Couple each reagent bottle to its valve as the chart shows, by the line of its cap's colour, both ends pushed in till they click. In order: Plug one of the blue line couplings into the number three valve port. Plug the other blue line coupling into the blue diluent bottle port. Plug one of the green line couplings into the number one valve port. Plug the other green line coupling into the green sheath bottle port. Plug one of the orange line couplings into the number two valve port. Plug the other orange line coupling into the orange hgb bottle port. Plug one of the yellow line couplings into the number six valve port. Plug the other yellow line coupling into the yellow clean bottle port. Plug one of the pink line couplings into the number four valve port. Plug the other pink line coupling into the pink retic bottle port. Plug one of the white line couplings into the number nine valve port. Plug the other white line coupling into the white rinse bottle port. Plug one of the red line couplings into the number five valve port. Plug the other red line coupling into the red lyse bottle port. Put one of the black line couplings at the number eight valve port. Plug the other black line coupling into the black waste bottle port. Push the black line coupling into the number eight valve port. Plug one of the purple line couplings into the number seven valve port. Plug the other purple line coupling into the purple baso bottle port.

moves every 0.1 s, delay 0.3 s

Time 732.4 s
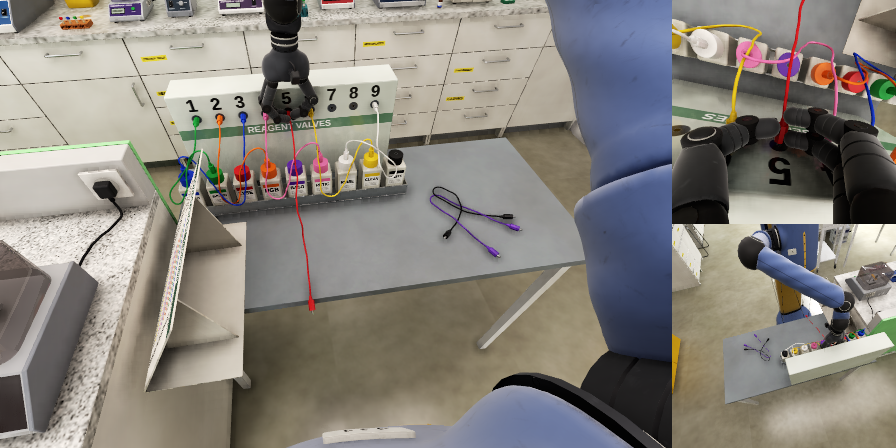C550 R471619440493600498405493470003t500484659i515509660m485511661e560498377

R498498505
R498498506
R498498507
R498498506501499500500
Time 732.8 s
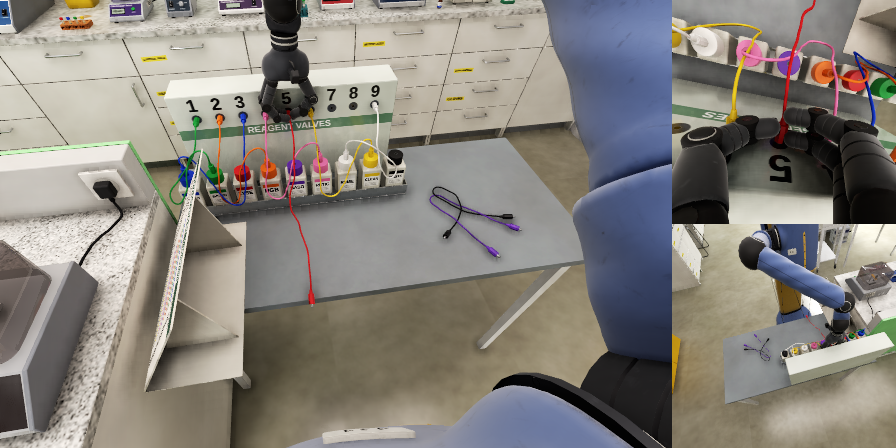C550 R471619442493600498405493470003t500484659i515509660m485511661e559498377

R499498507500496500500
R499498508500494500500e494507503
R499498508500495500500
Rt500519488m500483490
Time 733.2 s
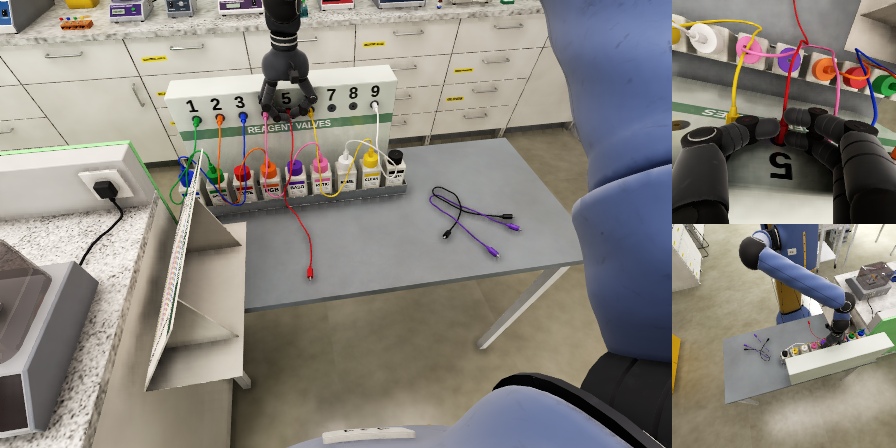C550 R470619443493600499405493470003t500484659i515509660m485511661e558499378

R499498505
R499498502e496507503
R499499501
R500499500
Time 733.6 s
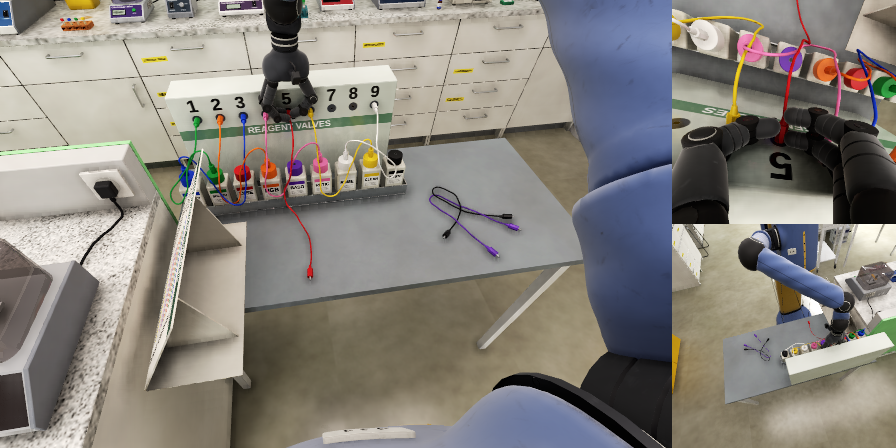C550 R470619443493600500405493468003t500484659i515509660m485511661e560500378

hold
hold
Rt500517489i500487492m500485491
Rt500508494i500497496m500495495
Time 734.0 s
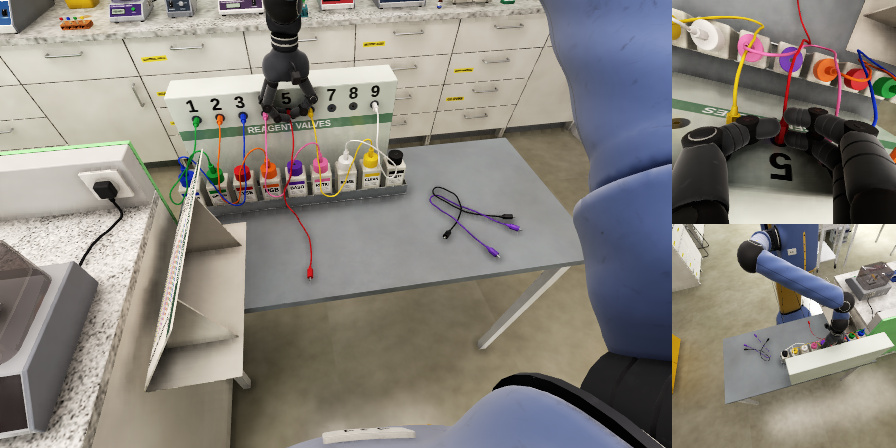C550 R471619442493600500406493468003t500484659i515509660m485511661e561501378

Rt500498499i500508499m500506498
Rt500494500i500511500m500509499
Rt500492501i500511501m500510500
Rt500492501i500507501m500507501
Rt500493500i500503500m500503500
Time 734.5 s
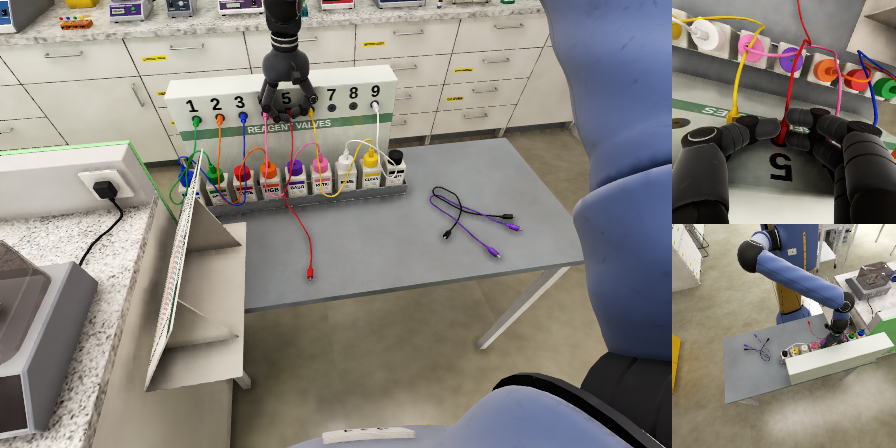C550 R471619442493600500406494467009t500483658i515514659m485515659e561501378

Rm500499500
Rm500499500
hold
R501497501
